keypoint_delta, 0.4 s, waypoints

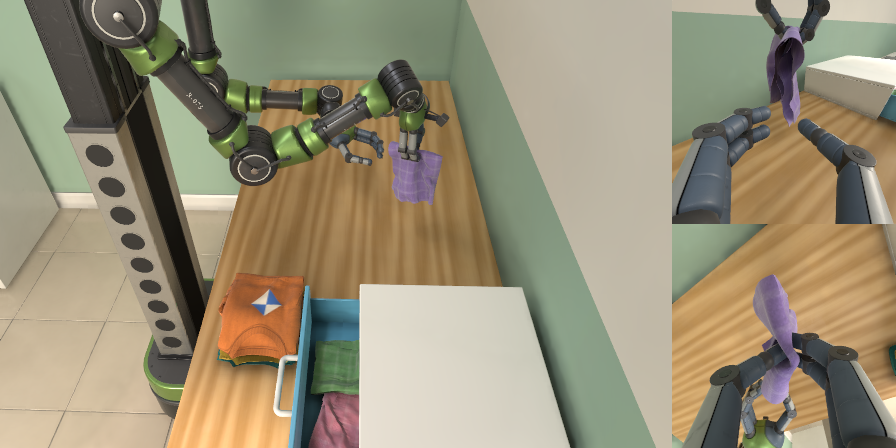R 181 720 1039, 10 99 1, -46 6 -88, 0, tips 0 -4 141, 12 8 145, -12 8 145. L 89 794 1137, 74 19 -65, -67 12 -73, 30, tips 0 24 145, 12 -23 146, -12 -23 146. Base. Camera 1765, -1 67 74, 100 1 0

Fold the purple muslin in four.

R503498497496499506503499503t500512493i500487494m500487494 L523504502475499482489481476t500500500i500500500m500500500 B500500500
